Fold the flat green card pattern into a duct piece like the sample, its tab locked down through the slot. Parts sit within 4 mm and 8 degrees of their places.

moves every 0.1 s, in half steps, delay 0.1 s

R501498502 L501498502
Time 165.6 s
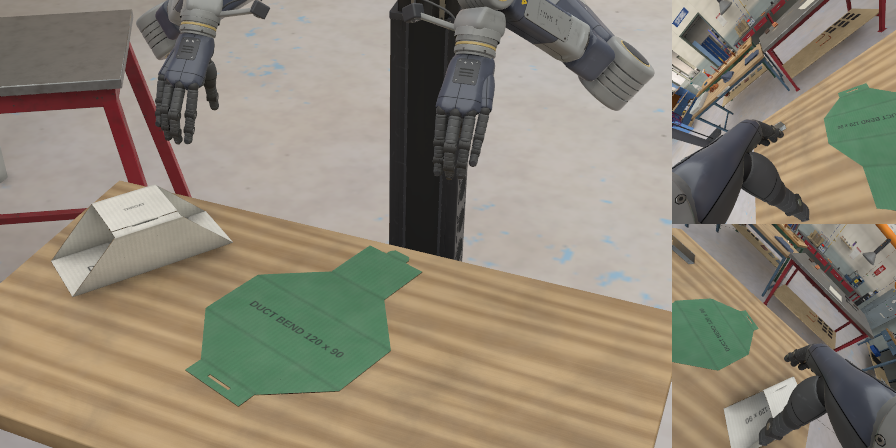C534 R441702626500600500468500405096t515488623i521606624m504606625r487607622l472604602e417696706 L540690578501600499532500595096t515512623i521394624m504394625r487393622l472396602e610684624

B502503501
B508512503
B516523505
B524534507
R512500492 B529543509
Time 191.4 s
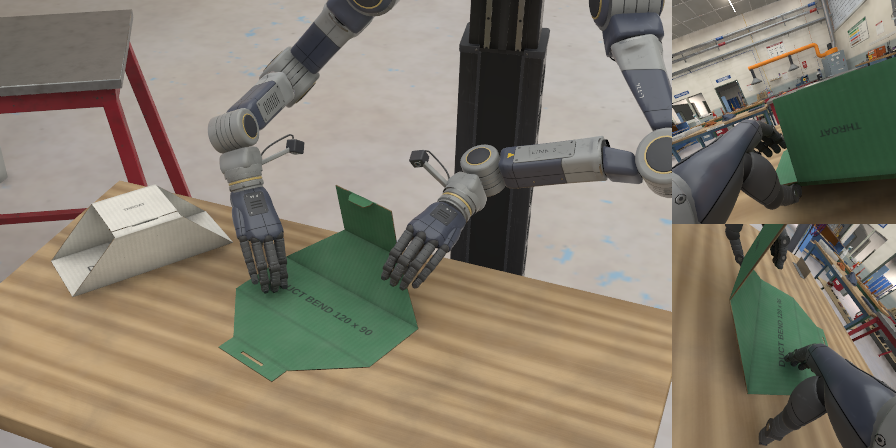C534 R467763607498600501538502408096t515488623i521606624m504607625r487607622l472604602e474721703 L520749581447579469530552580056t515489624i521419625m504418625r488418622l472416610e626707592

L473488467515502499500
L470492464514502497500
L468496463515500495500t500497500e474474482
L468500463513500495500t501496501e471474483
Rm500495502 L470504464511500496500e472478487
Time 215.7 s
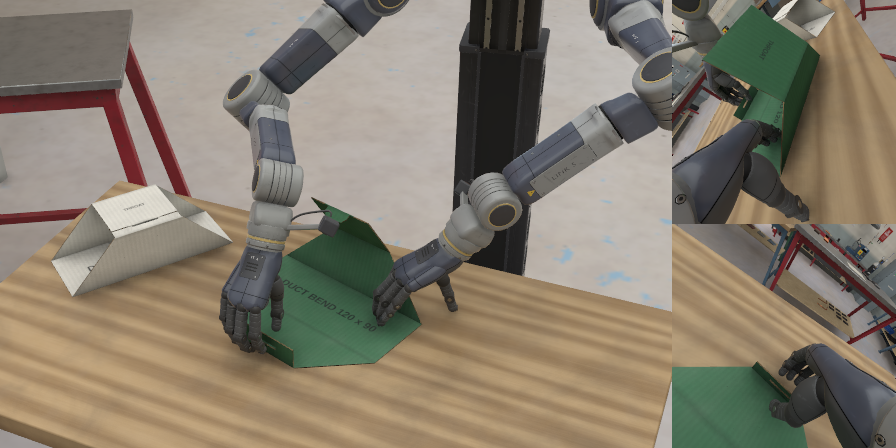C534 R469759555510599499451504413035t515524624i521573625m504575625r488573622l473575609e462711656 L529763576501600499600500506096t515512623i522394624m504394625r487393622l472396602e618667577

R478508510474522482500t500496501i500501501m500500501
R481506513475522483500t500502500i500499500m500499500
R486506509483514489500t501511497i499493499m500496499
Rt500499500i499500500m500499500
Rt499493502i500502501m500499501
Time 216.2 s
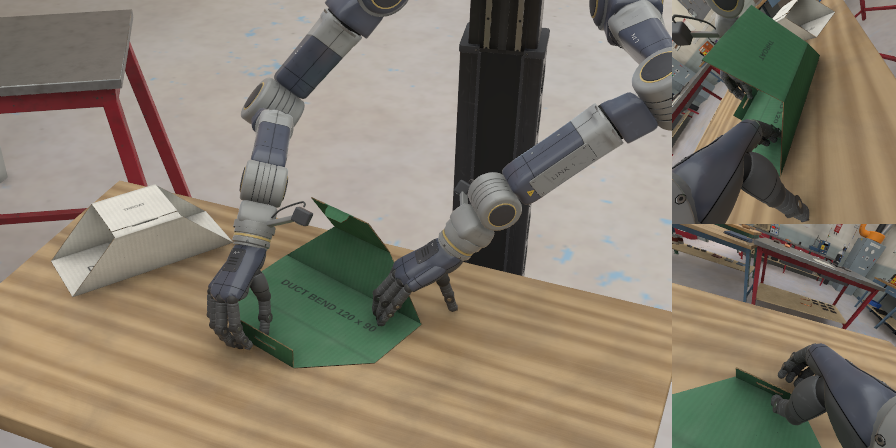C534 R464760557522594475435495424023t516531623i521568625m504570625r488570622l473572609e468721668 L529763576501600499600499506096t515512623i522394624m504394625r487393622l472396602e618667577

Rt499490502m500500501
hold
hold
hold
R499502498
Lm499503501
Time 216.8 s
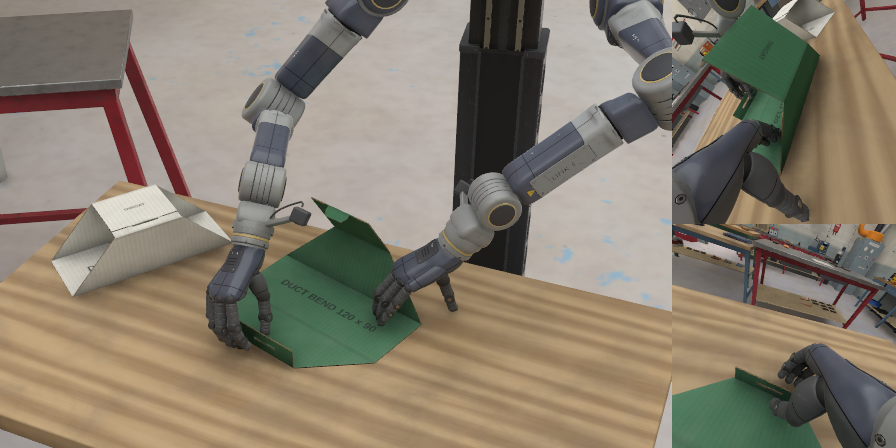C534 R464760557523594474435495424031t515524624i521570626m504570625r488570622l473572609e468721668 L529763576501600499600499506096t515512623i522394624m504394625r487393622l472396602e618668577

R500502500
hold
hold
R500500500 Lm499503503
hold
hold
hold
hold
hold
Lm498504503
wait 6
Lm499503502
hold
hold
hold
hold
hold
Lm498503501
hold
hold
hold
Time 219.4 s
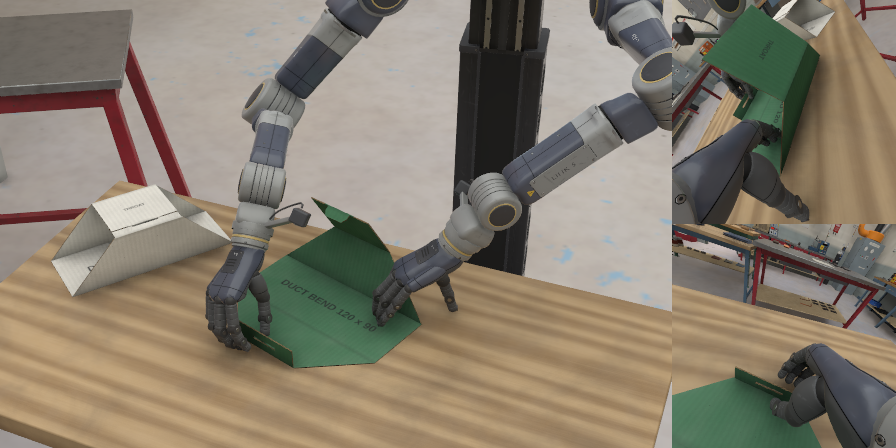C534 R464761556523594475435495424031t515524624i521570626m504570625r488570622l473572609e468721668 L529763576501600500600499506096t515512623i522394624m504393624r487393622l472396602e618668577

hold
hold
Lm499504503
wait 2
Rt500501500i500498500m500499500r500499500l500499500
R501502504500502500500t500503500r500497500l500497500
R505502507t501507499i500496499m500498499r500494500l500494500
R505502507t500504500i500495500m500495500
R503502503t500501500i500499500m500499500
Rt500505499i500497499m500499500
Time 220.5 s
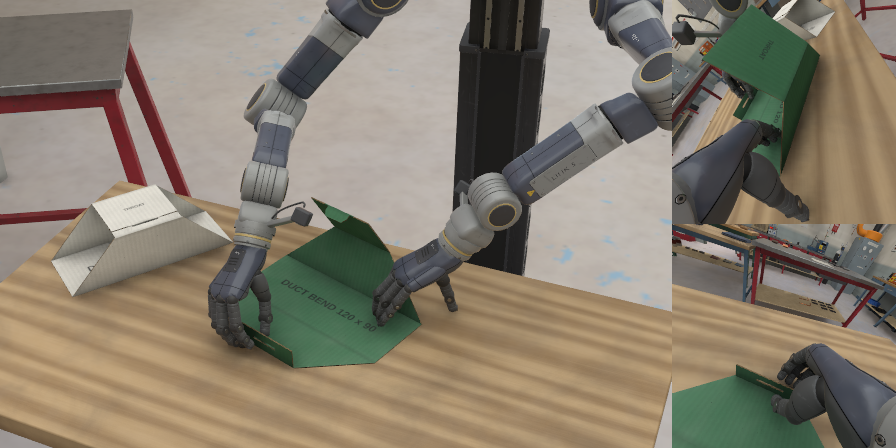C534 R464761558522594474434495425022t516529624i521566625m504567625r488565622l472567609e469722669 L529763576501600499600499506096t515512623i522394624m504393625r487393622l472396602e618667577

Rt500499500i500499500 Lm498504503
R500500500t500504499i500496499m500498499r500497500l500497500
Rt499500501i500499500m500497500
Rt500502501i500497501m500496501
Rt500501501i500498501m500496501
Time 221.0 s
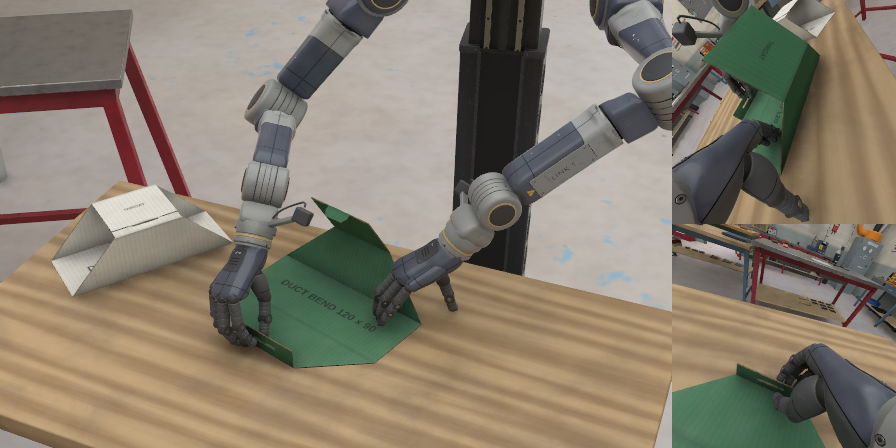C534 R465761558522594474434495425017t515532624i521562625m504564625r488561622l472563609e469722669 L529763576501600499600499506096t515512623i522394624m504394626r487393622l472396602e618667577

Rt500502500i500499500m500499500
Rt501510497i500495498m500497498
Rt500504500i500495500m500495500r500496500l500496500
Rt500502501i500497501r500495500l500495500
Rt499500502i500497501m500496501r500495500l500495500 Lm499503502
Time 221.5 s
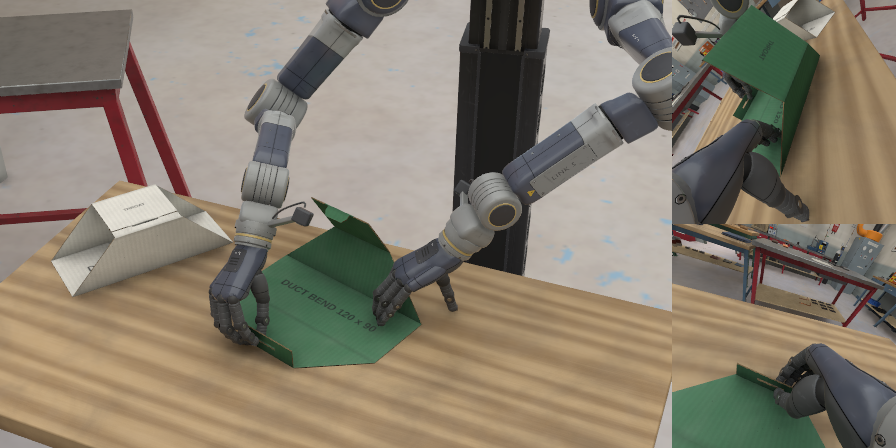C534 R465761558522594474434495425005t516538624i521557625m504558625r488559622l472561609e469722669 L529763576500600499600500506096t515512623i522394624m504394626r487393622l472396602e618667577

Rt499503500i500494500m500495500r500495500l500495500
Rt500505500m500494500r500495500l500495500
Rt500503499i500498499m500499499r500494500l500494500
Rt501508497i500497498m500500499 Lm498503501
Rt502514495i499494497m500499498r500497499
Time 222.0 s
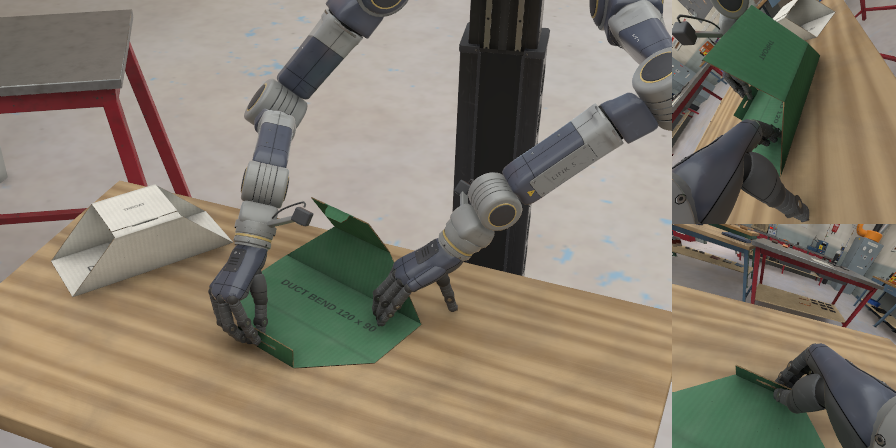C534 R465761558522594474434495425000t515539625i521553626m504554625r487552623l472553609e469722669 L529763576500600499600500506096t515512623i522394624m504394626r487393622l472396602e618667577

Rt502516494i499492497m500497498r500496498
Rl501498499
Rm500497499r501496498
hold
Rl501499500
Rt501515494 Lm499503503
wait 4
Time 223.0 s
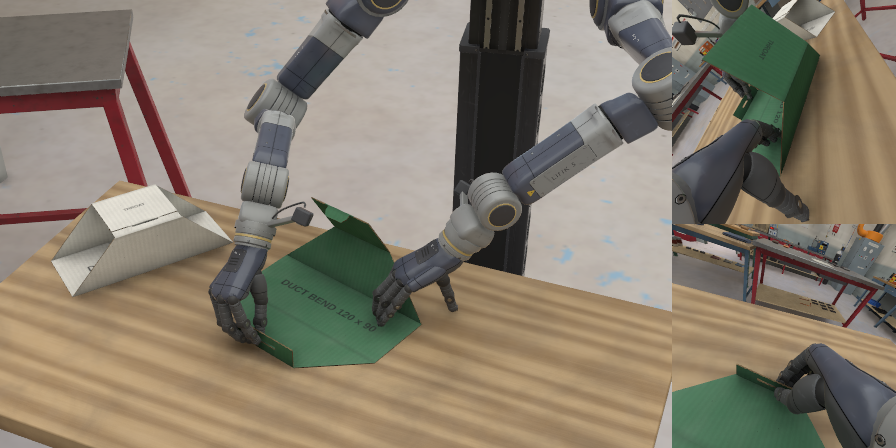C534 R465761558522594474434495425000t515541624i521552625m504553625r487552622l471551610e469722669 L529763576501600499600499506096t515512623i522394624m504393625r487393622l472396602e618667577

R504490505497500503500e498500507
R507480508493500505500
R508476510491502505500
R510476511494502506500
R513478512494500506500 Lm498503502
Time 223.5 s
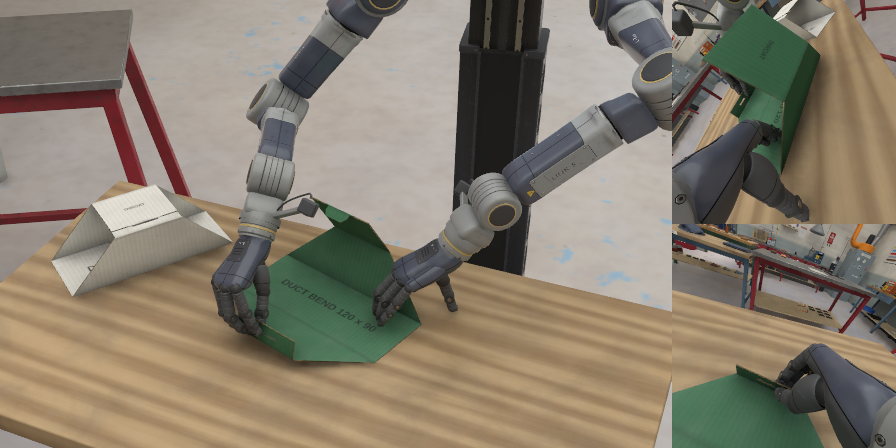C534 R465757559518594470435489425000t515541624i521552625m504553625r487553622l471551610e470723672 L529763576501600500600499506096t515512623i522394624m504394625r487393622l472396602e618667577

R513478512491500505500
R518476515489500506500
R521476518490500508500
R522480520492500507500
R519484517493502505500t501514495i500493497m501496498r501493497l502498499e517512519
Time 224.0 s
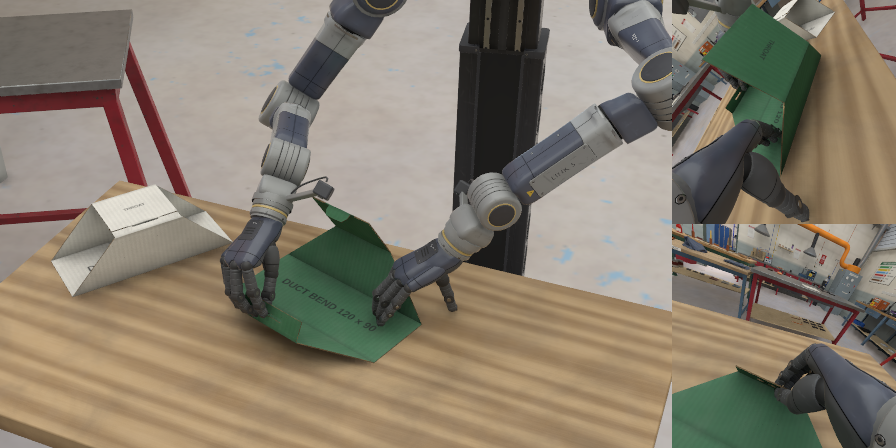C534 R468750562511592462436477426000t514541624i521552625m504554625r487554623l471551610e475727678 L529763576501600500600499506096t515512623i522394624m504394625r487393622l472396602e618667577

R514492510e508504510
R508502504501500497500e503500501 Lm497502502
R501512496504500494500
R496518489507500491500t501511496i499496499m500497499r501495498l501500500
R495520487507500491500t500504499i500499500m500499500r500498499
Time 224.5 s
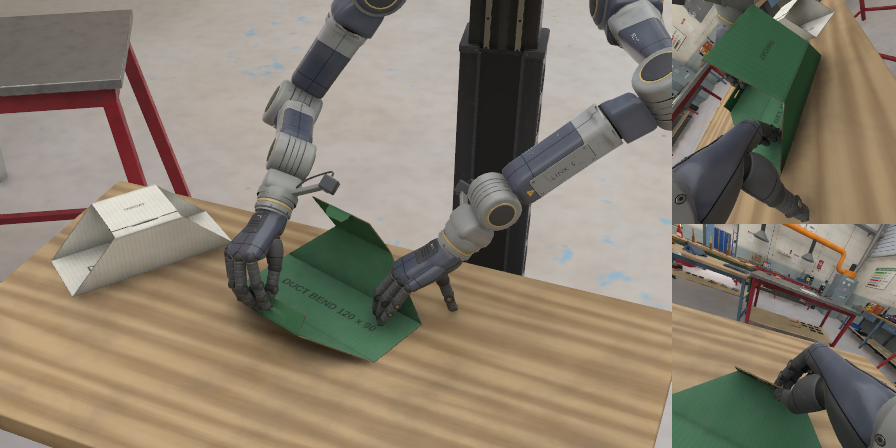C534 R469749563510592461436476427000t514540624i521552625m505554625r487554622l472551609e476728680 L529763576501600499600499506096t515512623i522394624m504394625r487393622l472396602e618667577

R496516489506500494500t500499500i500501500m500501500r500501500l500501500
R497512491504502494500t500498500i500502500m500502500r500502500l500502500
R497510492t500501500i500499500m500500499r500499500l500499500 Lm498501502
R498508494501500497500t501500500i500501500m500501500r500501500l500501500
R499504496t500497500i500503499m500504500r500504500l500503500
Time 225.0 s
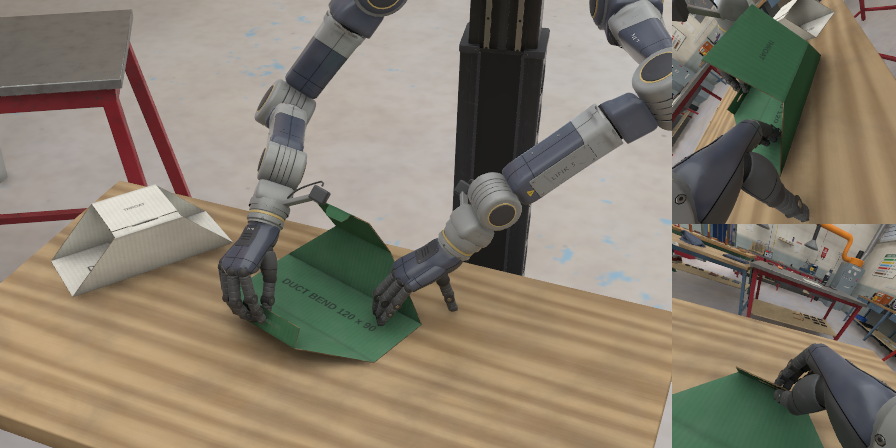C534 R467753561514593465435482426002t514538625i521554626m504556625r487556623l470552610e473725676 L529763576501600499600499506096t515512623i522394624m504394625r487393622l472396602e618668577

R499504496501500497500t501487499i500517500m500512500r501511499l503520499
R497504497503500497500t501496500i500505500m500502500r500504499l502509500
R495506498507498495500t501492500i500508500m500507500r500508499l502511500
R494508500513496493500t500497500i500502500m500503500r500504500
R488508502517494490500t500490500i500510500m500511500r500511500l500510500
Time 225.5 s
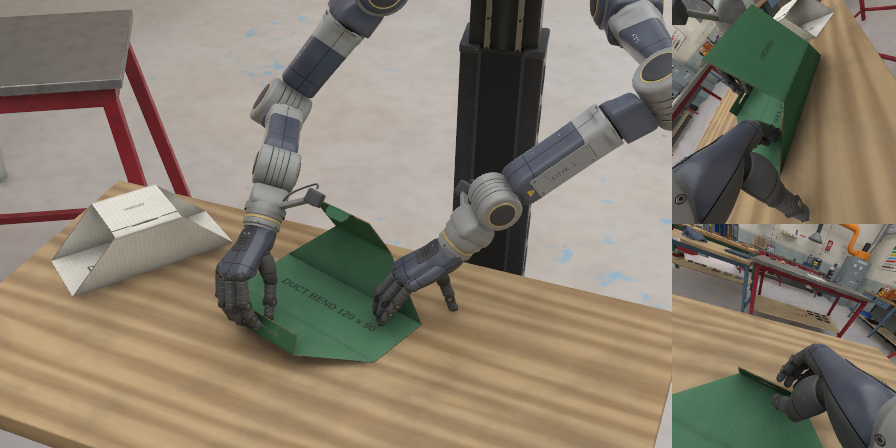C534 R467754560518593469436487425020t515529625i521564625m504564625r487565622l472567610e471724674 L529763576501600499600499506096t515512623i522394624m504393625r487393622l472396602e618668577

R484506503523490488500t500497500i500503500m500503500r500502500l500503500
R483506506529486485500t500491500i500508500m500508500r500508500l500508500
R483506506530484483500t500497500i500503500m500502500r500502500l500503500
R483506506531482485500t500493500i500507500m500507500r500507500l500507499e463450456
R483504506531482487500t500497500i500502500m500503500r500502500l500502499e470450451
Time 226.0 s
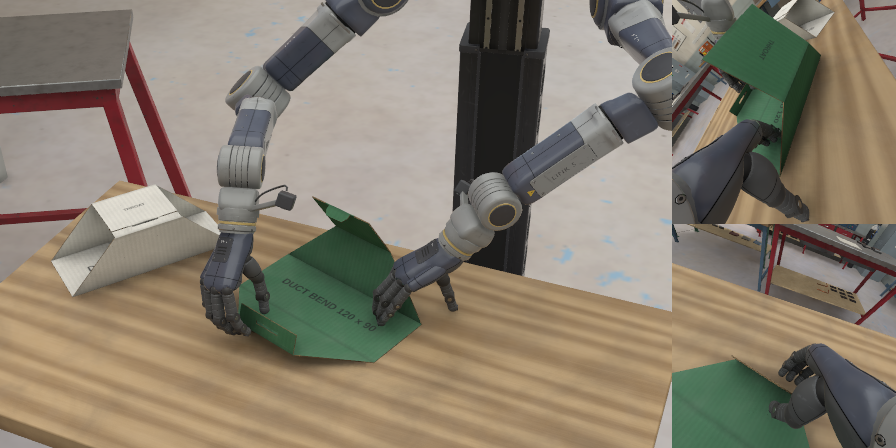C534 R463756563533594495445515418038t515520624i521574626m504573625r487574622l472576610e462714666 L529763576501600499600499506096t515512623i522394624m504393625r487393622l472396602e618668577

R483504506531482487500t500495500i500504500m500505500r500504500l500504500
R483506506531482487500r500503500
R485506505532482489500i500503500l500503500
R487504505531484491500
R492502503518490496500
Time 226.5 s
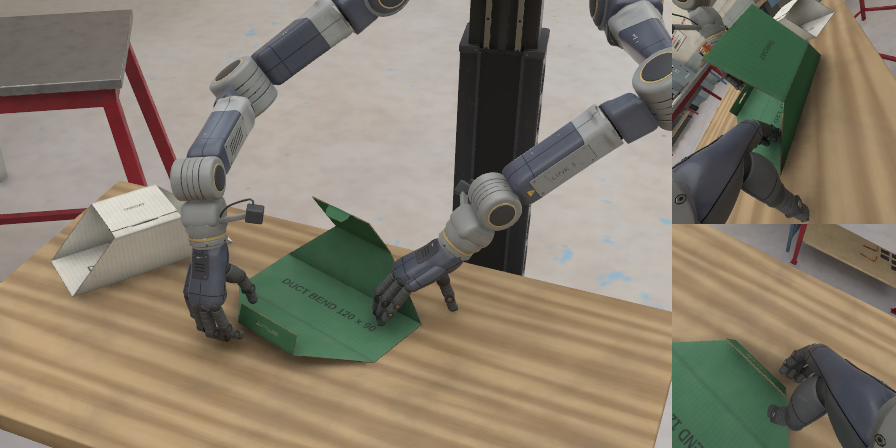C534 R459757566541586530463545419049t515515625i521579626m504579625r487579622l472582609e457702651 L529763576501600500600499506096t515512623i522394624m504393625r487393622l472396602e618668577

hold
R499500503 Lm497502502
hold
hold
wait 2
R500500500502500499500
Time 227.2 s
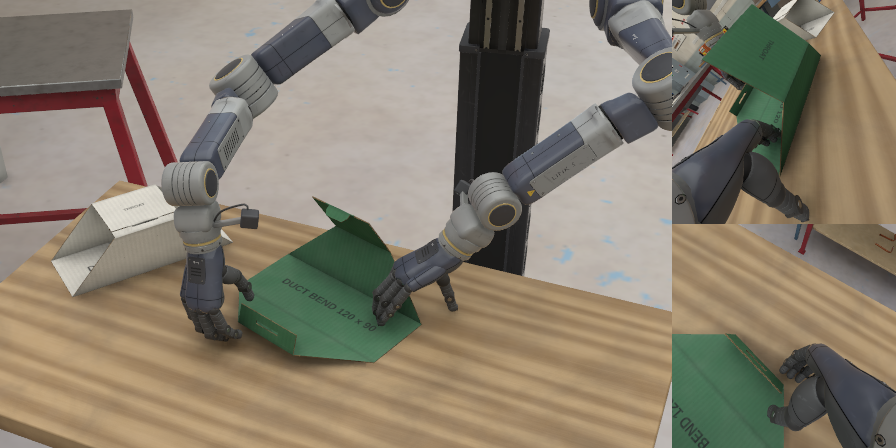C534 R458757566541584535466550420049t515515625i521579626m504579625r487579622l472582609e458699647 L529763576501600500600499506096t515512623i522394624m504393625r487393622l472396602e618668577

hold
hold
hold
Lm498502502
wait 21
R508504516t500497500i500502500m500502500r500503500l501502500
R513506531500502500500i500503500m500503500
R513502536i500502500l500502500
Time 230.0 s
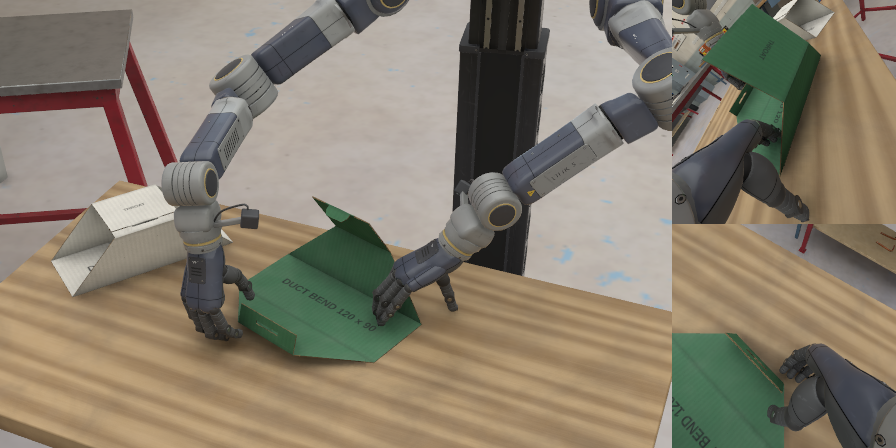C534 R459758568541584535466550421050t515514625i521580626m504579625r487580622l472583609e458700648 L529763576501600500600499506096t515512623i522394624m504393625r487393622l472396602e618668577

R511494532497502499500
R511482526494504496500e491508539
R508472523491506493500 Lm498502502
R509472524488506491500
R510478528488506489500
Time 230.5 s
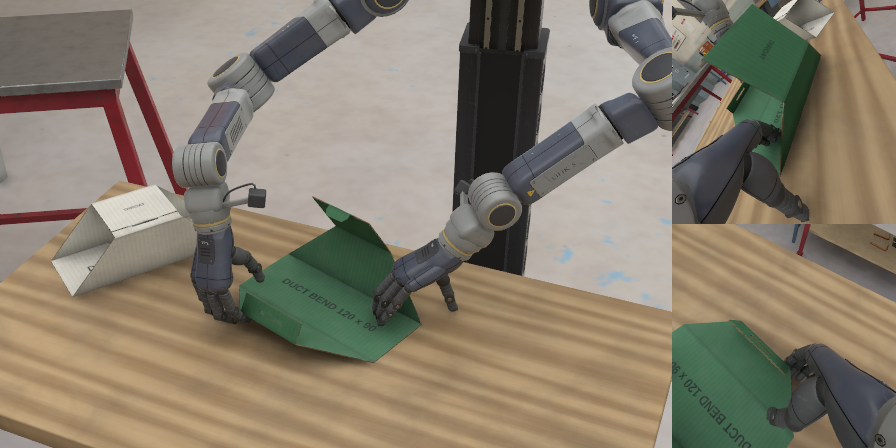C534 R462754575545584530464548420056t515512625i521584625m504582625r487582622l472585609e455704659 L529763576501600500600499506096t515512623i522394624m504394625r487393622l472396602e618667577

R509480531488506491500i499496500
R508484535487506494500i499495500
R513488536486504496500i499494500
R517492536487502498500i500493500
R524496536486500503500i500492500e522528556
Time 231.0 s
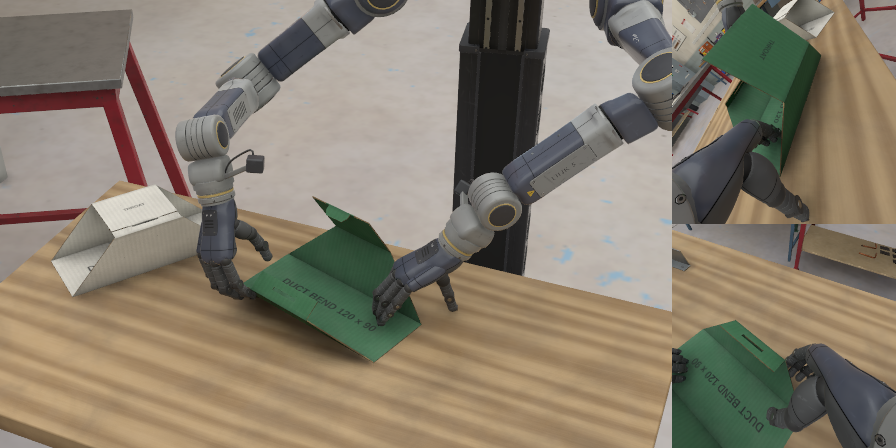C534 R465749583551584516462539416057t515512625i521585625m504582625r487582622l472585609e458711674 L529763576501600500600499506096t515512623i522394624m504394625r487393622l472396602e618667577

R531500538485500505500e529530558
R532502537485500505500i499492499
R532504537485500505500
R531510534487498507500
R528514530489498506500
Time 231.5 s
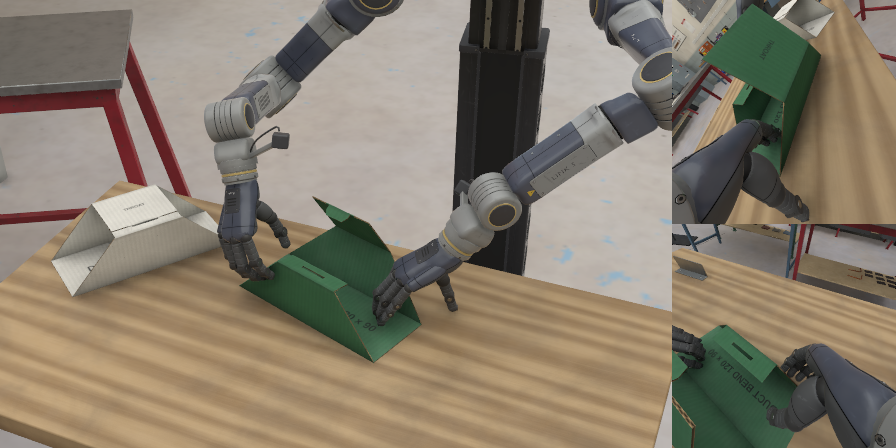C534 R472749593547588503460524412055t515512625i521581625m504582625r487582622l472585609e467720689 L529763576501600499600499506096t515512623i522394624m504394625r487393622l472396602e618668577

R525520529491500503500i500495500
R525524527492500503500
R521522522494498502500
R514516514i501501500m500497500
R506510506500500500500i501504500
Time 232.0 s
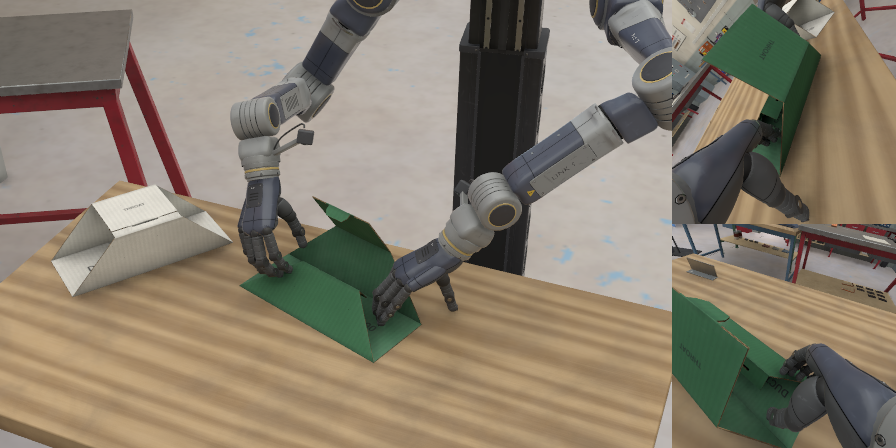C534 R478754600544590495460514410054t515512625i520577625m504584625r487584622l472585609e482728699 L529763576501600499600499506096t515512623i522394624m504394625r487393622l472396602e618668577

Ri500505500m500497500
Rr501497500
Rm499497500
hold
hold
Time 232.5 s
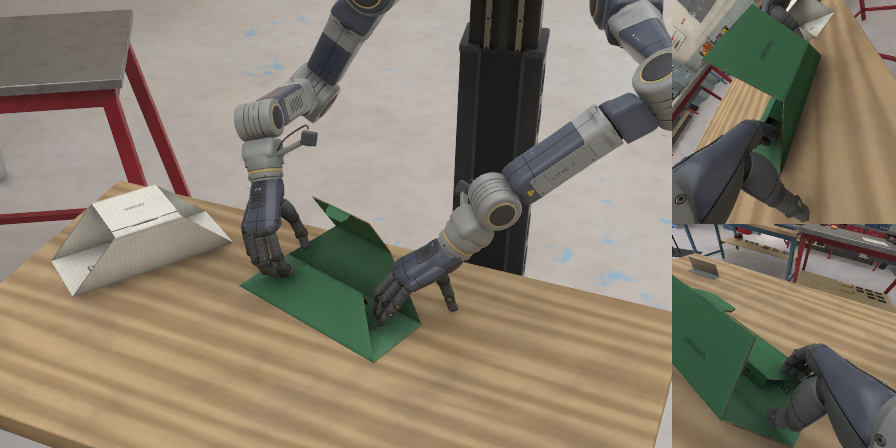C534 R479755601543590494460514410055t515512625i521581625m504582625r488583622l472585609e484729700 L529763576501600499600499506096t515512623i522394624m504393625r487393622l472396602e618668577

hold
Rm500498500
Rr500498499
hold
Rr499499500
Rr499501500 Lm497503502
Rm501498500
hold
Rr500501501
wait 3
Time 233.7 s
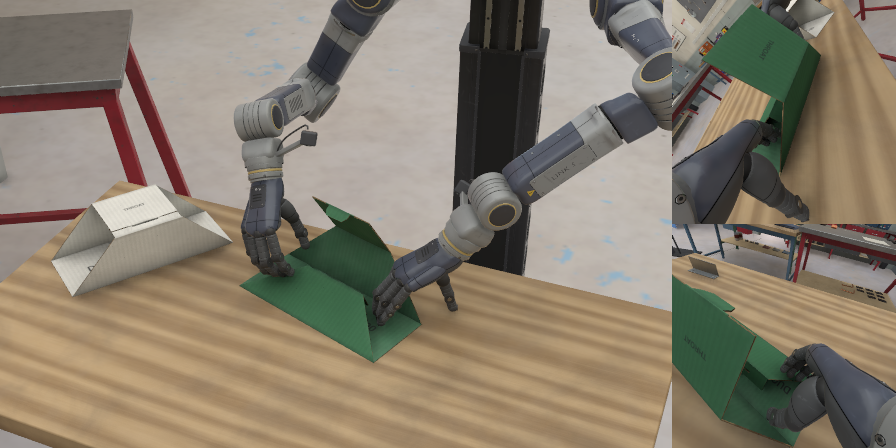C534 R479755601543590494460514410054t515512625i521582625m504581625r487582622l472585609e484729700 L529763576501600499600499506096t515512623i522394624m504394625r487393622l472396602e618668577

R502502499m499500500
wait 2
R488494489506500498500t500502500i500499501m500499500r500497500l500497500e465486485
R475486477511500496500t501507499i500497500m500498499r500495500l500495500
R471484472509500495500t501512499i500494500m500497500 Lm498503502
R474488475507500495500i500494500m500496500r500495500l500495500
R477494478504502499500t500503500i500497500m500498500r500496500l500496500
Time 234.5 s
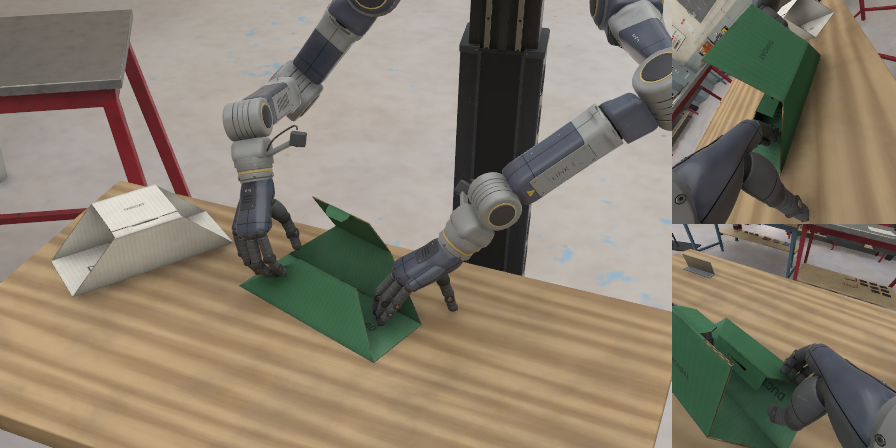C534 R475752597545589499460520410046t515518624i521578625m504579625r487578622l472580609e475725695 L529763576501600499600499506096t515512623i522394624m504394625r487393622l472396602e618668577

R480498480499504498500
R482504485493512498500t500503500i500496500m500496500r500494500l500494500
R485510488489522498500
R486514490487526498500m500496500
R488512489485526501500t500504500i500496500m500496500r500496500l500497500 Lm498502503
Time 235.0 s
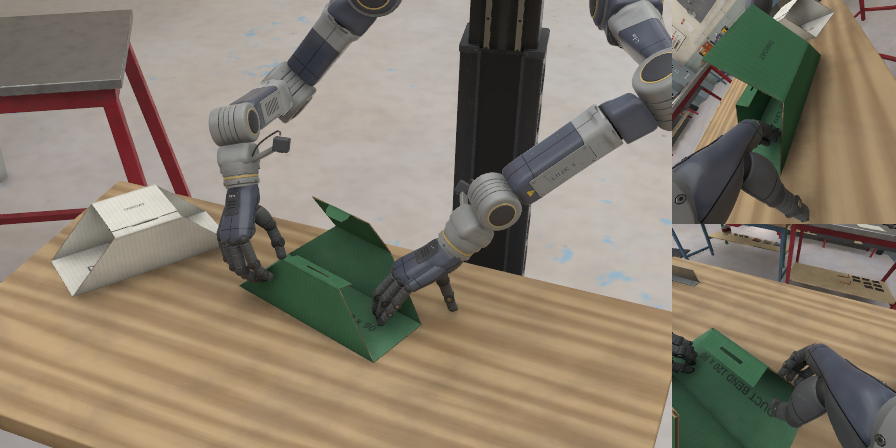C534 R470752592547588493453518414034t516524624i521573625m504574625r487571622l472572609e474725692 L529763576501600499600499506096t515512623i522394624m504394625r487393622l472396602e618668577

R492508488484524503500t500505499i500496499m500496500r500498500
R493506487486520507500t500506499i500495499m500496500r500496500l501497500
R495504487486516509500t500507498i500495499m500496499l501497500e543518506
R500502487488512508500t500504499r500496500l500497500
R499502492491506505500t499497502i500500501m500498501r500496500l500497500
